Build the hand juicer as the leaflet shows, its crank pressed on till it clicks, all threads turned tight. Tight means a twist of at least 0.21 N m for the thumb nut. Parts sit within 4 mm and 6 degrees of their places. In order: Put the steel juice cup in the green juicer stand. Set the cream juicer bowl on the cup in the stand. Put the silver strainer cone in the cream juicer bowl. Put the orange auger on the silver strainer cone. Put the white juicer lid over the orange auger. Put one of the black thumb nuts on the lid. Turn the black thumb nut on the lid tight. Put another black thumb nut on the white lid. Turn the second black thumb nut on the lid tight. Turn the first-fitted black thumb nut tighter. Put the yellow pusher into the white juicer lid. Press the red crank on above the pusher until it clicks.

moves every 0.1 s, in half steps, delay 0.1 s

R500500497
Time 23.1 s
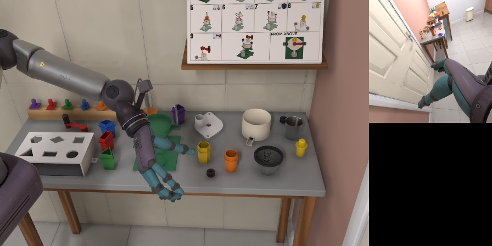C538 R492655407583554485474514404096t515488623i521606624m504606625r487607622l472604602e377611479

B503497500
B510489500
B519477500
B528466500
B535458500
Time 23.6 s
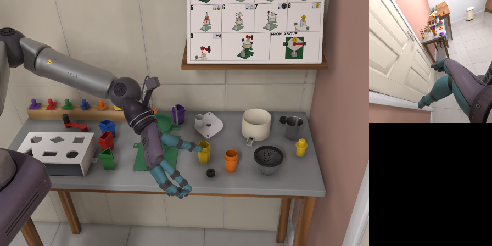C538 R499655410583554485474514404096t515488623i521606624m504606625r487607622l472604602e382611481

B539454500
B539453500
B537455500
B533460500
B527467500
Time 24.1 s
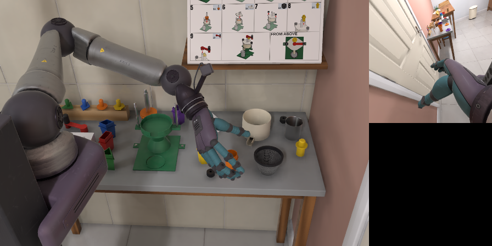C538 R531655423583554485474513404096t515488623i521606624m504606625r487607622l472604602e415611496

B519477500
B509489500
hold
hold
hold
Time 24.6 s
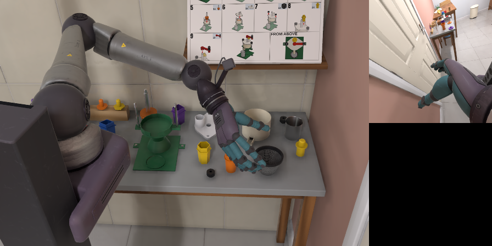C538 R538655426583554485474514404096t515488623i521606624m504606625r487607622l472604602e423611499

hold
hold
hold
hold
hold
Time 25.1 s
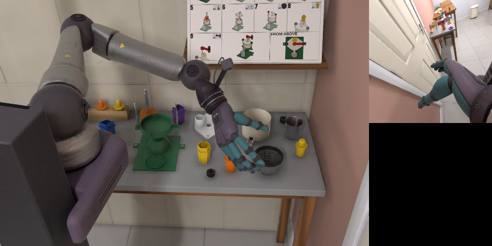C538 R538655426583554485474513404096t515488623i521606624m504606625r487607622l472604602e423611499

hold
R500506497e500508500
R501516499e500518500
R501530499e500532500
R501544499e500544500
R500554497e500554500
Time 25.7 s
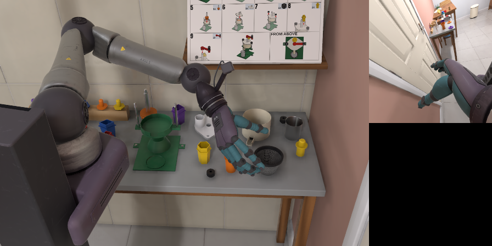C538 R538658426583554485474513404096t515488623i521606624m504606625r487607622l472604602e423613499

R500564497e500562500
R500568497e500566500
R500568497e500566500
R500564497e500564500
R500560497e500560500
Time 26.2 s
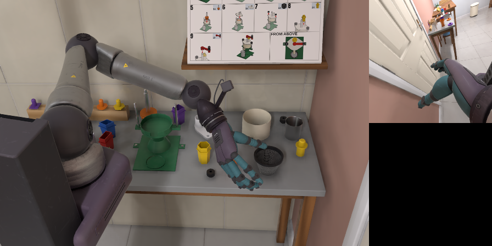C538 R538671426583554485474513404096t515488623i521606624m504606625r487607622l472604602e423625499

R500556497e500556500
R501552499e500554500
R501554499e500556500
R501556499e500558500
R500562497e500562500
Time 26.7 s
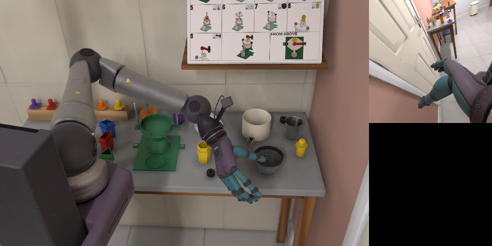C538 R538683426583554485474513404096t515488623i521606624m504606625r487607622l472604602e423637499

R500562497e500562500
R500560497e500562500
R500554497e500556500
R500550497e500550500
R500546500e497544500
